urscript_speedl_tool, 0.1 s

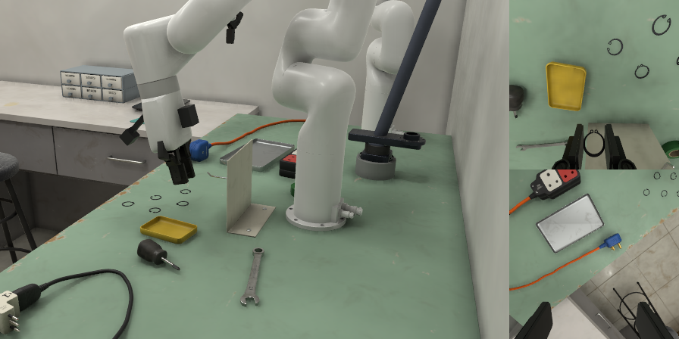R -104 155 1463, -1 99 -11, -83 -7 -56, 89. L -133 353 964, 25 96 -8, 29 1 96, 24. Camera 468, 1 34 94, 100 -3 0

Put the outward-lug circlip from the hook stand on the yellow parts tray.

speedl(in_tool([0.000, 0.000, 0.000, 0.00, 0.00, 0.00]), a=5) # right
rq_move(0) # right
speedl(in_tool([0.027, -0.088, 0.069, 0.06, 0.74, -0.06]), a=5) # left
rq_move(200) # left
